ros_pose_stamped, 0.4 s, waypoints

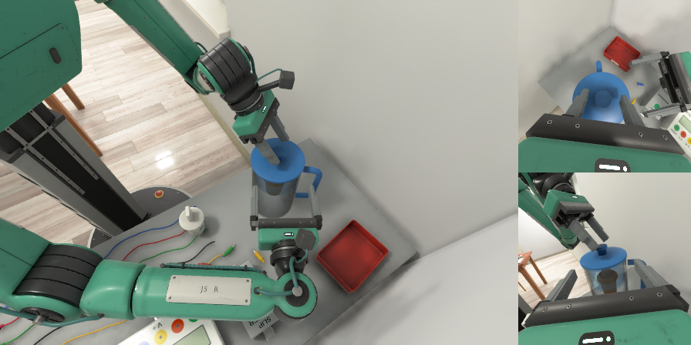R 602 95 1023, -43 90 -7, 90 43 0, 110. L 555 178 1056, 55 3 -83, 6 -100 1, 60. Base. Camera 655 -168 1507, -21 50 -84, 91 41 2
right_pose: {position: {x: 0.6023, y: 0.0952, z: 1.0225}, orientation: {x: -0.390, y: -0.619, z: -0.366, w: 0.575}}
right_gripper: {position: 0.1100}
left_pose: {position: {x: 0.5550, y: 0.1779, z: 1.0558}, orientation: {x: -0.957, y: -0.029, z: -0.288, w: 0.006}}
left_gripper: {position: 0.0600}
base: {forward: 0.0000, left: 0.0000, turn_left: 0.000}

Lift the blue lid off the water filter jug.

right_pose: {position: {x: 0.6024, y: 0.0947, z: 1.0225}, orientation: {x: -0.390, y: -0.619, z: -0.366, w: 0.575}}
left_pose: {position: {x: 0.5557, y: 0.1795, z: 1.0393}, orientation: {x: -0.958, y: -0.025, z: -0.287, w: 0.004}}
base: {forward: 0.0001, left: 0.0000, turn_left: 0.000}
